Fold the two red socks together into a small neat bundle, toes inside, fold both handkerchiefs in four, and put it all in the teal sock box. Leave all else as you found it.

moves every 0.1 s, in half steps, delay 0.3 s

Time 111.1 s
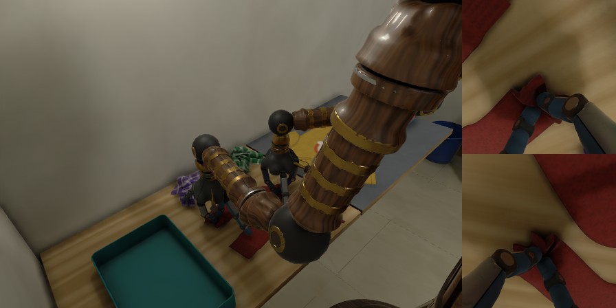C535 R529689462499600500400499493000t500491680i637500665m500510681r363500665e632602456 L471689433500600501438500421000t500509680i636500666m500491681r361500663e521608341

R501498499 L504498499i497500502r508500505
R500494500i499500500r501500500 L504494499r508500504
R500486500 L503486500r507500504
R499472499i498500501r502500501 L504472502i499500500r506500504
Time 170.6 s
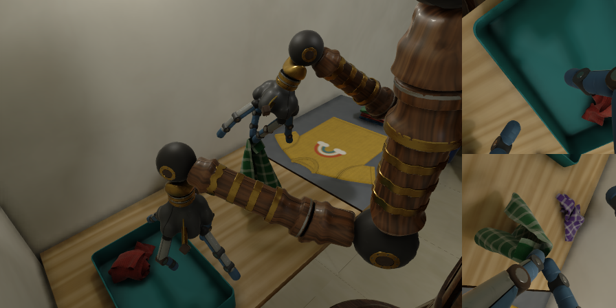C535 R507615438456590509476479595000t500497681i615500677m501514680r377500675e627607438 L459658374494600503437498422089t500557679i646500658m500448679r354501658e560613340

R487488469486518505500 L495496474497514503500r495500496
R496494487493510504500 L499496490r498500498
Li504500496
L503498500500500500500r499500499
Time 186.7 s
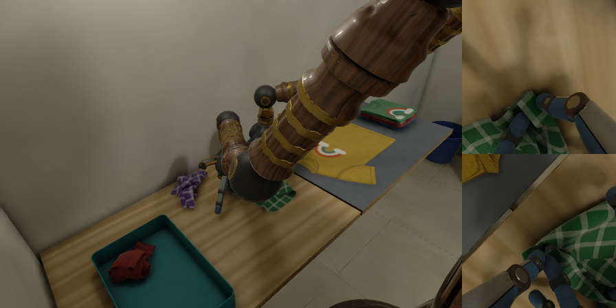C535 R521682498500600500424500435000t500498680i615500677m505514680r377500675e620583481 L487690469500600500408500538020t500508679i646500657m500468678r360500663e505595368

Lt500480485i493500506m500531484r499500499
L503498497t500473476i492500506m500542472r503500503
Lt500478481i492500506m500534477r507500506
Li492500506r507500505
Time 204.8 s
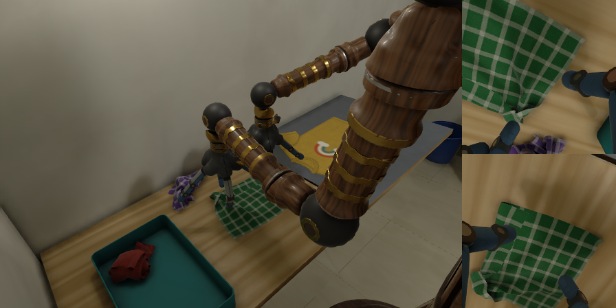C535 R518667469499600500524501403085t500448679i643500660m500552679r354500657e613567494 L481667439500600499525499403085t500552679i646500657m500448679r354500657e538610351

R507500499
hold
hold
hold
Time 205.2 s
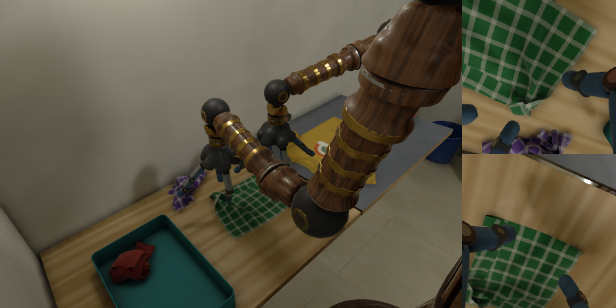C535 R527667470499600500527500404085t500448679i643500660m500552679r354500657e624567497 L480667444500600500527500404085t500552679i646500657m500448679r354500657e534609355

hold
hold
R500500497
hold
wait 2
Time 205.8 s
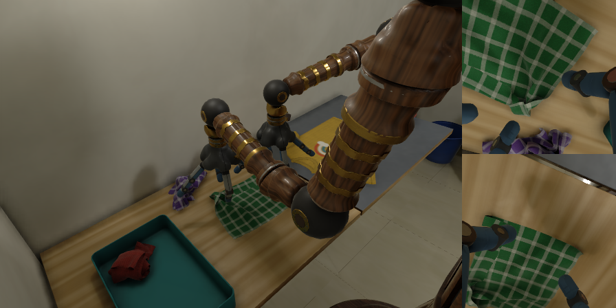C535 R527667470500600500527500404085t500448679i643500660m500552679r354500657e623567497 L480667444500600500527500404085t500552679i646500657m500448679r354500657e534609355

R497506500500498500500t500505500i503500498m500495500 L499506499500498500500t500495500m500505500
R491514503500494500500 L496514498500494500500
R484524504500488500500t500505500m500495500 L492524497500492500500t500495500m500505500
R479534504500486500500t500505500m500495500 L487534495500490500500t500495500m500505500
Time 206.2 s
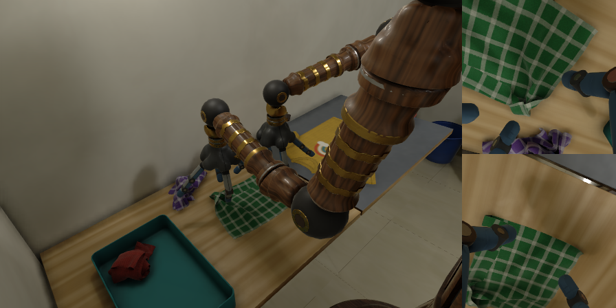C535 R526667470500600500527500404085t500448679i644500660m500552679r354500657e623567497 L480667444500600500527500404085t500552679i646500657m500448679r354500657e534609355

R476542504500484500500t500505500m500495500 L487542495500488500500t500495500m500505500
R476546504501484501500t500505500m500495500 L487546495500488500500t500495500m500505500
R479548504500486503500t500505500m500495500 L490548496501490501500t500495500m500505500
R484548504500488503500t500505500m500495500 L493548496501492501500t500495500m500505500
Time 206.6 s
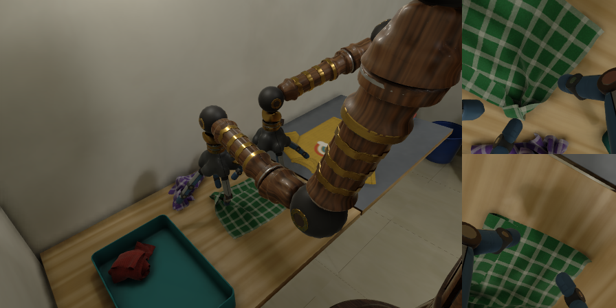C535 R522674471501600500535500406071t500455679i646500658m500546679r354500657e618568495 L477674443500600500533500406071t500545679i646500657m500454679r354500657e534609355

R491544503t500505500m500495500 L497544497t500495500m500505500
R497536500501498501500t500505500m500495500 L499536499500498500500t500495500m500505500e486496503
R501526499t500505500m500495500 L501526499t500495500m500505500
R503516497t500505500m500495500 L501518499t500495500m500505500
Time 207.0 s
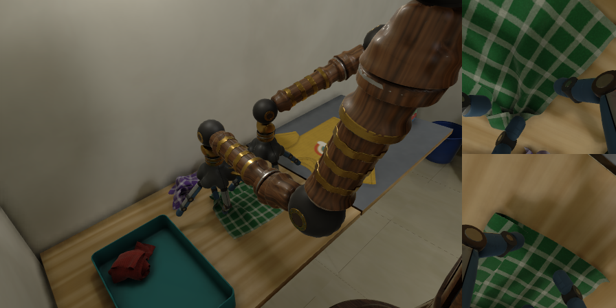C535 R518685473500600499545499411059t500462679i646500657m500540679r354500657e612570490 L475684443500600500540500408059t500539679i646500657m500460679r354500657e533609356

R500508500t500505500m500495500 L503508500501500501500t500495500m500505500
R501502501t500504500m500495500 L501500501t500495500m500504500
R500502503t500504500m500495500 L501500504t500496500m500504500
Rt500504500m500495500 L500502506t500496500m500505500
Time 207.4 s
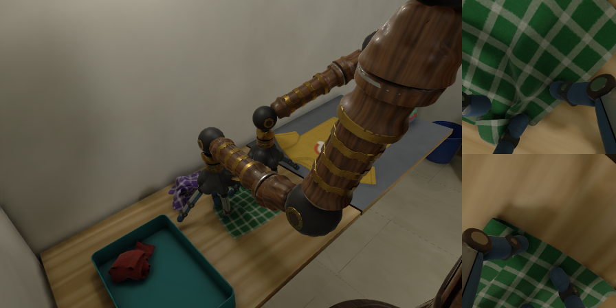C535 R517690473500600500545500411046t500468679i646500657m500534679r354500657e610572487 L475690443500600500540500409046t500532679i646500657m500466679r354500657e532608356

R500502503t500504500m500495500 Lt500496500
R500502503t500504500m500496500 L500500503t500496500m500504500
R501502504t500503501m500496501 L500500503t500496500m500504500
R501502504t500503501m500496501 L500500503t500496500m500504500
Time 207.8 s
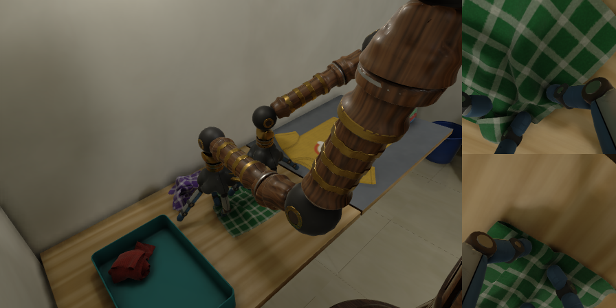C535 R517690473500600500545500411034t500474678i646500657m500528679r354500657e610572487 L475690444500600500541500409035t500526678i646500657m500472678r354500657e531608357

R501502504t500503501m500496500e489494500 L500500503t500496501m500504501
R501502504t500504500m500495500 L498500504t500496501m500504501
R500502503t500504500m500495500 L500500506t500496500m500504500
R500502503t500504500m500495500 L501502504t500495500m500505500
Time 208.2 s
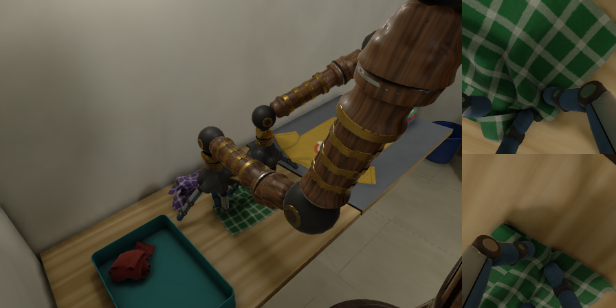C535 R517690474499600500545500411024t500479678i646500657m500522679r354500657e609572487 L474690445500600500541500409025t500521678i646500657m500477678r354500657e531608357

R500502503t500504501m500495500 L500502503t500495500m500505500
R501502501t500503501m500495500 L500500503t500496500m500504500
R501502501t500504500m500495500 L500500503t500496500m500505500
R501502501t500504500m500495500 Lt500496500m500504500
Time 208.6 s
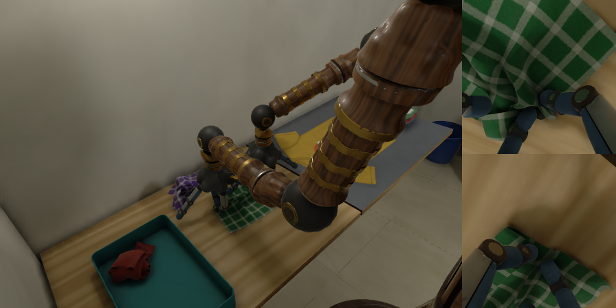C535 R516690476500600500545500411012t500485678i646500657m500516679r354500657e608571488 L474690446500600500540500409013t500515678i646500657m500483679r354500657e530607358

Rt500504500m500495500 Lt500496500m500504500
Rt500504501m500495500 L501500499t500496500m500504500
R503502500t500504500m500499499 Lt500495500m500505500
Rt500506497i499500501m499491495r501500501 L501500499t500494501m500506500
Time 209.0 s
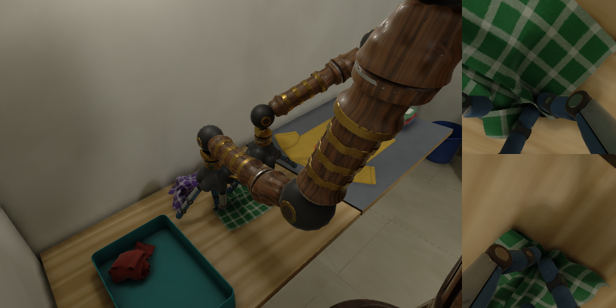C535 R516690476500600500545500411002t500490679i646500657m500511679r354500657e608571488 L473690447500600500540500409002t500509679i646500657m500488679r354500657e529607359

Rt500518488i494500505m500472482r504500503 Lt500493496m500510495r501500501
Rt500527479i492500506m500457467r507500506 Lt500479486i496500503m500530480r506500505
Rt500531476i492500506m499453461r508500506 Lt500467476i493500506m500545464r507500506
Ri492500506r508500506 Lt500463474i492500506m500548459r508500506
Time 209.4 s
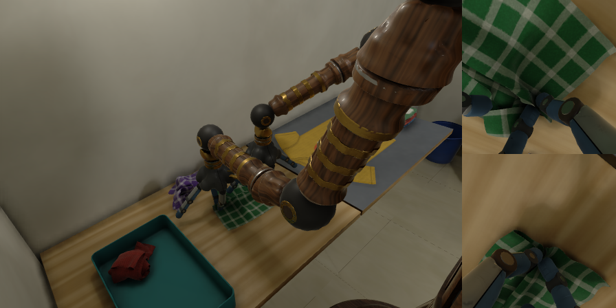C535 R516689477500600500545500411000t500493679i645500658m500511680r354500658e608571488 L473689447500600500540500409000t500508682i646500657m500488681r354500657e529607359

Ri492500505r508500506 Li492500506r508500506
Ri492500505r508500505 Li492500506r508500506
R501500499i492500505r508500505 L501502499t500464473i492500505r508500505
R501498499i493500504r508500505 L501498499i492500505r508500505
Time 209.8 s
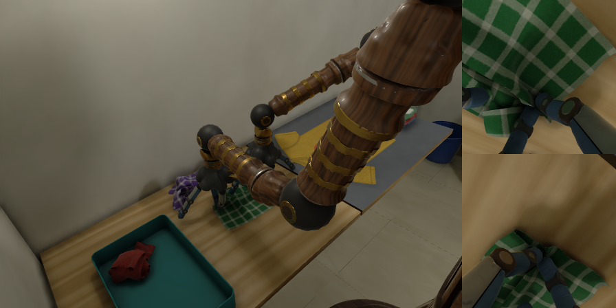C535 R516689476500600500545500411000t500492679i635500666m501510680r364500665e608571488 L473689447500600500540500409000t500507681i639500664m500489681r362500664e529607359

R503494500i493500504r508500505 L501494499i492500505r508500505
R503486500i493500504r509500505 L501488499i492500505r508500505
R501476499i494500503r507500504 L501476499i491500505r509500505
R503468497i494500503r505500502 L503468497i492500504r508500504
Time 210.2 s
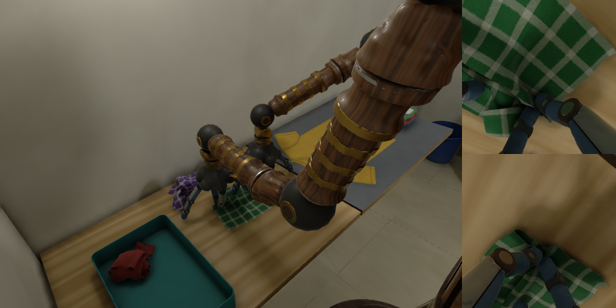C535 R516689476500600500545500411000t500492679i626500671m501510680r374500672e608571488 L473689447500600500540500409000t500507681i629500670m500488681r371500670e529607359

R503464500i495500503r504500501 L503466497i494500503r506500503
R501466499r503500501 L501466499i496500502r504500502
R501476499 L501474499
R501486499 L500484500
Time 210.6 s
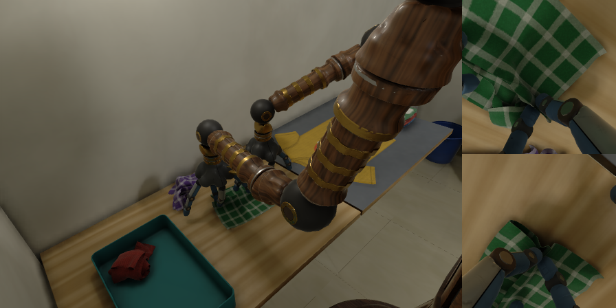C535 R516684476500600500545500411000t500492679i618500675m501510680r382500676e610569490 L473684447500600500540500409000t500507681i619500676m500488681r381500676e530607358

R501492499 Li499500500
hold
hold
hold
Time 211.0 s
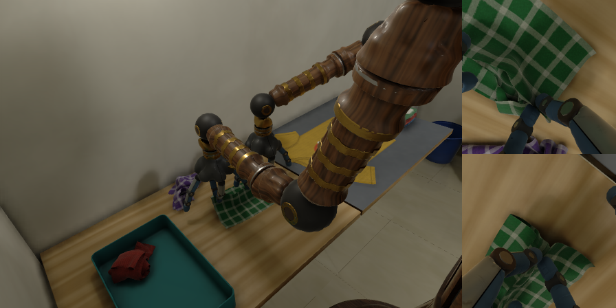C535 R516680476500600500545500411000t500492679i616500677m501510680r384500677e611568492 L473679447500600500540500409000t500507681i616500677m500488681r384500677e530607358

hold
R503486500 L503486497
R503470500501498501500 L504468496501498501500
R506442503506496503500 L506442497506496503500
R507420504507496504500e518464536 L509422495507496504500
R510408507508494506500e522456540 L510410493508494506500
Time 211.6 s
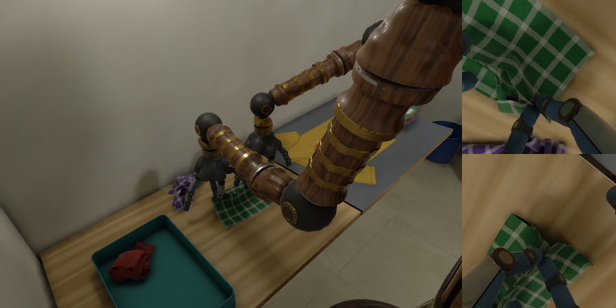C535 R516678476500600500545500411000t500492679i616500677m501510680r384500677e611567492 L473678447500600500540500409000t500507681i616500677m500488681r384500677e530607358

R511412509510492507500e523458536 L511412492510492507500
R511434509508494506500 L509434495507494507500
R508462506506496503500 L507460496506496506500
R503484503 L504482499
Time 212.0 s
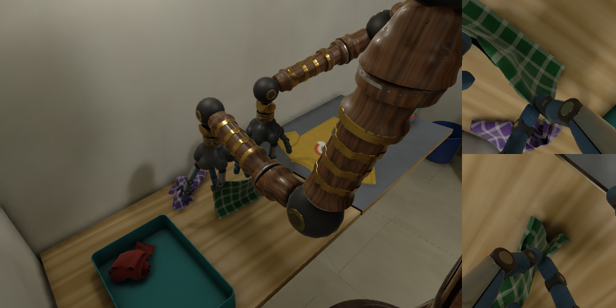C535 R517663478496600505548506412000t500492679i616500677m501510680r384500677e616560499 L475663446496600505544506410000t500507681i616500677m500488681r384500677e533609355

R500494500
R499498499500500500500
hold
hold
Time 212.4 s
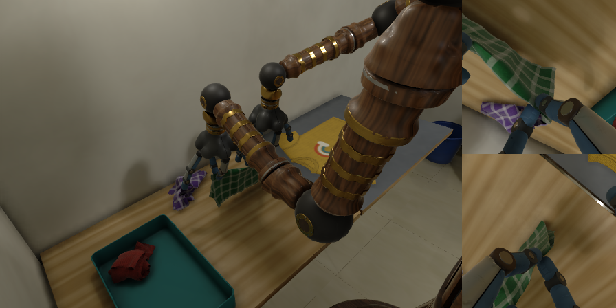C535 R518653480492599510551512415000t500492679i616500677m500510680r384500677e620556503 L476653445492599510546512412000t500507681i616500677m500488681r384500677e536610353

hold
hold
hold
hold
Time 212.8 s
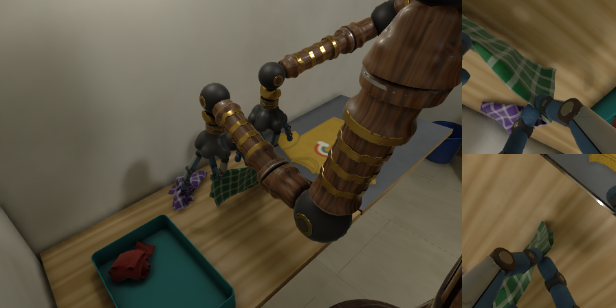C535 R518653480492599509551512415000t500492679i616500677m500510680r384500677e619556503 L476653446492599510546512412000t500507681i616500677m500488681r384500677e535610353

hold
hold
R506506494499500499500 L503506494499500499500
R509514492497500497500 L507514490496500496500
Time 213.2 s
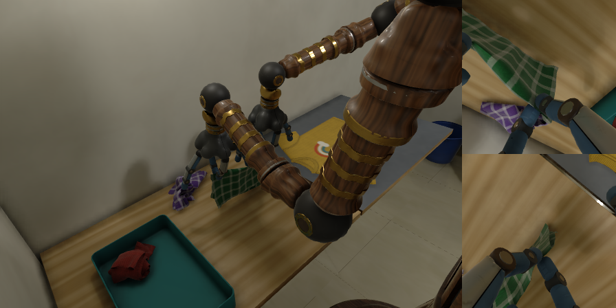C535 R518653480492599509551512415000t500492679i616500677m500510680r384500677e619556503 L476653446492599510546512412000t500507681i616500677m500488681r384500677e535610353

R513528488493500496500 L510528485492500494500
R516540482489500491500 L513540479490500493500
R520546475489498491500 L519546474490500493500
R525546471492498494500 L522546471492500491500
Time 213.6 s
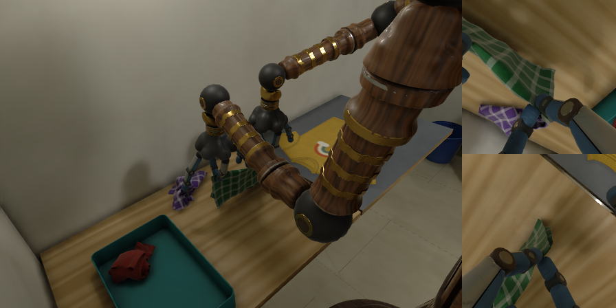C535 R519655479493599508551511414000t500492679i616500677m500510680r384500677e619556503 L476655445494599508546510412000t500507681i616500677m500488681r384500677e535610353

R529546467496500496500 L526546467
R530544465 L529544464499500499500
R529542464 L530542462
R530540462 L529540464
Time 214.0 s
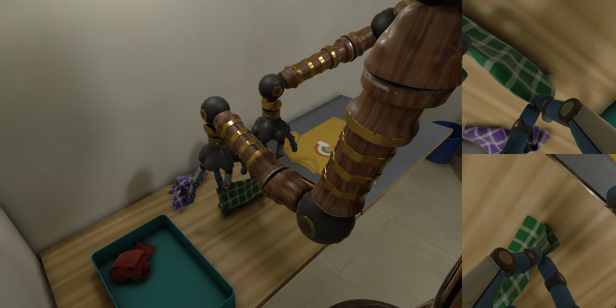C535 R523665474499600501552501414000t500492679i616500677m500510680r384500677e620561500 L480664440500600501547501412000t500507681i616500677m500488681r384500677e537610352

R530538462 L530540462
R529536464 L529536464
R528534465 L529532464
R528530465e507514490 L528530465
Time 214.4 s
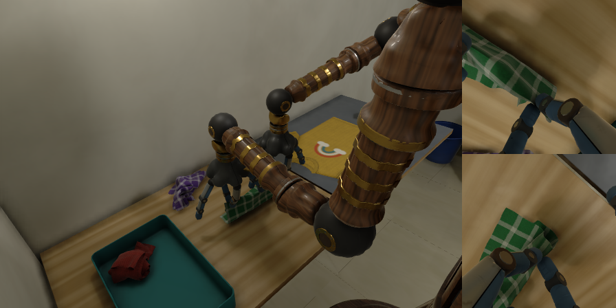C535 R529674467500600500552500414000t500492679i616500677m500510680r384500677e622567496 L486674432500600500547500411000t500507681i616500677m500488681r384500677e545612345

R525528471 L523528469
R520524478 L520526475
R516522479 L516524479
R513520482 L513520482
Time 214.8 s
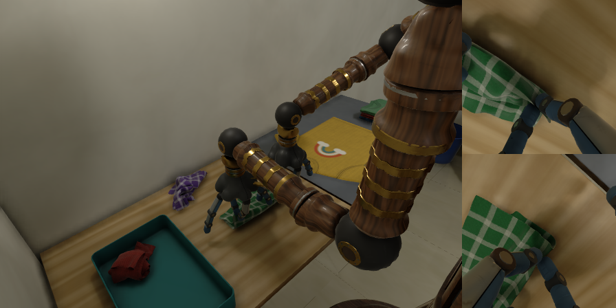C535 R535682459500600500552500414000t500492679i616500677m500510680r384500677e625572494 L492682424500600500546500411000t500507681i616500677m500488681r384500677e553613339

R512514486 L510514487
R509508492 L507508493
hold
hold
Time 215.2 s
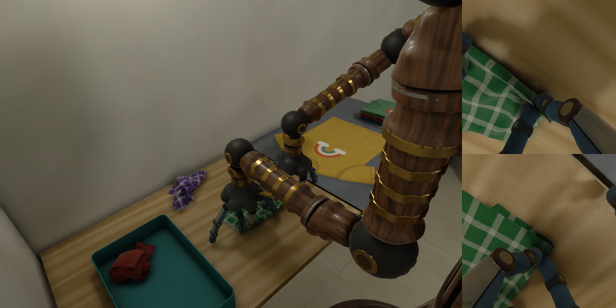C535 R539687455500600500552500414000t500492679i616500677m500510680r384500677e627574492 L496687420500600500547500411000t500507681i616500677m500488681r384500677e558613335

hold
Rt500525480i503500499m500461467r497500499 Lt500471479i503500499m500542466r498500499
Rt500497494i514500492m500492488r486500492 Lt500499493i514500493m500510487r486500492
Rt500465501i517500490m500532499r476500485 Lt500530499i522500487m500469498r478500487
Rt500452502i521500487m499542501r479500486 Lt500549500i521500487m500455500r478500486
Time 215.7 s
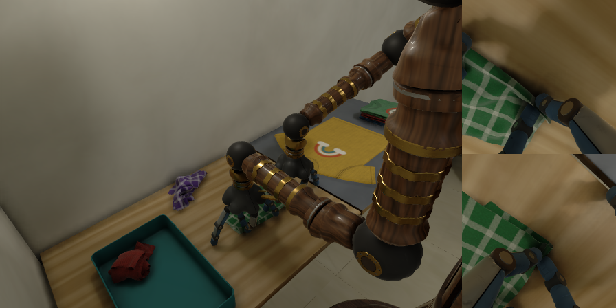C535 R540688454500600500552500414000t500492679i616500677m500510680r384500677e627575491 L497688419500600500547500411000t500507681i616500677m500488681r384500677e558613335

Rt500459502i519500486m499543504r486500490 Lt500545502i516500489m500453503r484500489
Rm500527501r492500494 Lt500524499i510500492m500474501r490500492
Rt500495499r494500496 Lt500507499m500491500
Ri505500496r496500497 Li503500497m500498500
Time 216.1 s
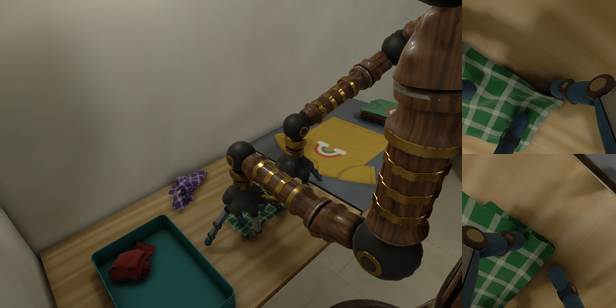C535 R540688454500600500552500414066t500453680i638500665m500539678r362500663e627575491 L497688419500600500547500411066t500544680i639500664m500458679r362500664e558613335

hold
Li502500498
L503498497i504500497
R502496496 L503496497
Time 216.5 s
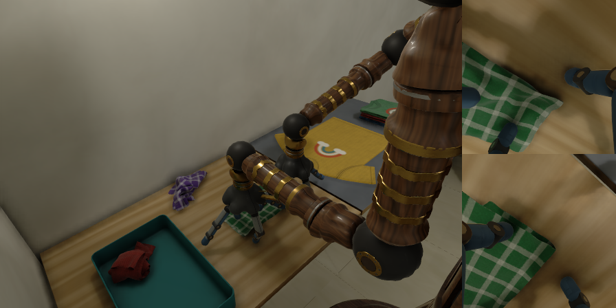C535 R540688454500600500552500414095t500443679i642500661m500557678r354500658e627575491 L497688419500600500547500412095t500557679i644500659m500443679r355500658e558613335

R502492496 L502492496i502500498
R501488499 L500488497
R501476501 L500476500
R500456503 L500456503
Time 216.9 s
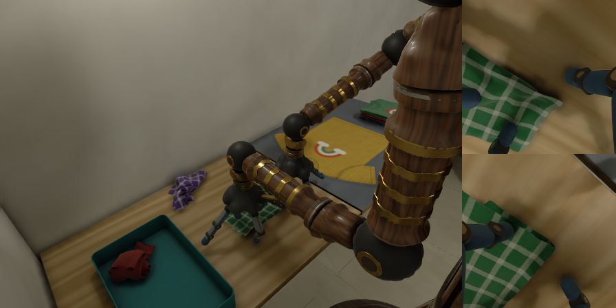C535 R540688454500600500552500414095t500443679i645500659m500558678r354500657e627575491 L497688419500600500547500411095t500557679i646500657m500443679r354500658e559613334

R500444511500506500500 L500444508500508500500
R502444523500514500500 L504446516500520500500
R506454538500522500500 L509458524499534501500
R512466553500532500500 L513472531499548501500
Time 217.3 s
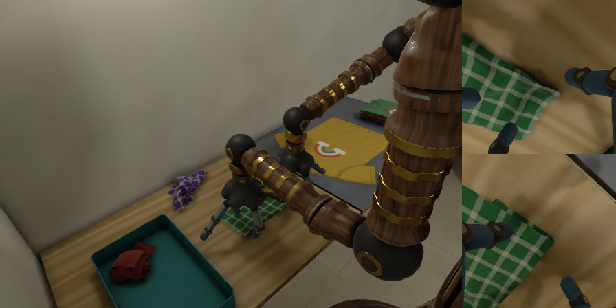C535 R540681454500600501551501414095t500443679i645500659m500558678r354500657e628573493 L497681419500600501546500411095t500557679i646500657m500443679r354500658e559613334

R516476563500540500500 L518482536499558499500
R517480564499542501500 L519486537499562499500
R517480564500542500500 L519486537500562500500
R518482563500542500500 L520486536500562500500
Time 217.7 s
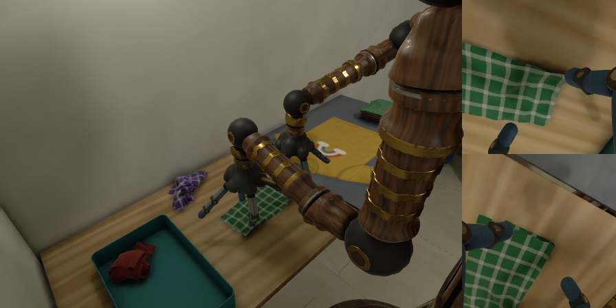C535 R541672464500600501533501406095t500443679i645500659m500558678r354500657e634570497 L499673425500600500518500402095t500557679i646500657m500443679r354500658e556613337

R517480564500542500500 L519484537501562499500
R516480565500542500500 L518486536501562499500
R514480564503540500500 L518486536500560500500
R516482560503540500500 L519488534500556500500
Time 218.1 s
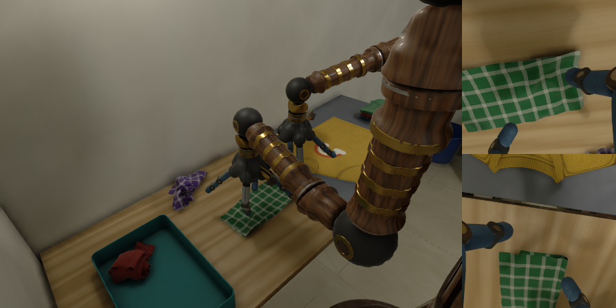C535 R545668478499600500501500400095t500443679i645500659m500558678r354500657e643571497 L503670434500600499470499405095t500557679i646500657m500443679r354500658e551613341

R513484548500532500500 L515488527500548500500
R509488533500522500500 L511492517501532499500
R504492516501512501500 L505496509503516500500
L501498501501506501500
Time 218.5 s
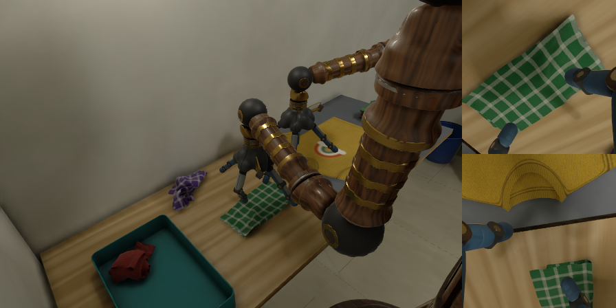C535 R548664492499600501470500404095t500443679i645500659m500558678r354500657e650571497 L507668442500600499432499427095t500557679i646500657m500443679r354500658e547612346

hold
hold
hold
hold
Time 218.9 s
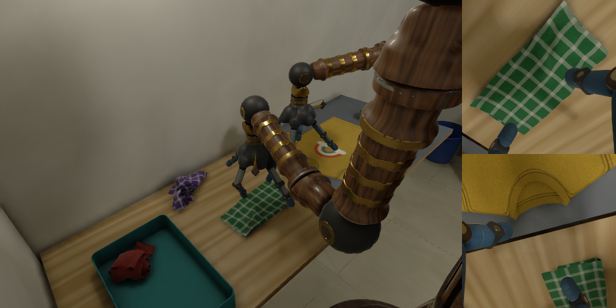C535 R549663496498600501463500407095t500443679i645500659m500558678r354500657e652571497 L508667444500600500424499435095t500557679i646500657m500443679r354500658e546612348

hold
L497498497
R499498496 L496498496
hold
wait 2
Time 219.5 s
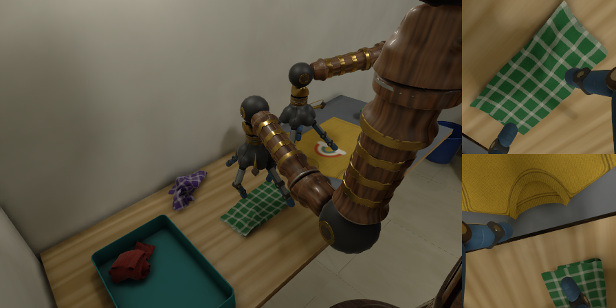C535 R549663496498600501463500407095t500443679i645500659m500558678r354500657e652571497 L508667444500600500424500435095t500557679i646500657m500443679r354500658e546612348

L508506503t500495500m500505500
L520516509
L535530519t500495500m500505500
L547542529t500495500m500505500
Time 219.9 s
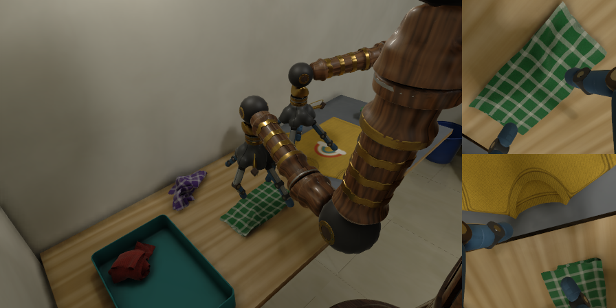C535 R549663496498600501463500407095t500443679i645500659m500558678r354500657e652571497 L507667444500600500424500435095t500557679i646500657m500443679r354500658e546612348

L553550532t500495500m500505500
L552552531501500499500t500496499i499500501m500505499
L542552526t500487496i494500505m500518494r504500503
L532546522t500497499i499500501m500504499r500500499
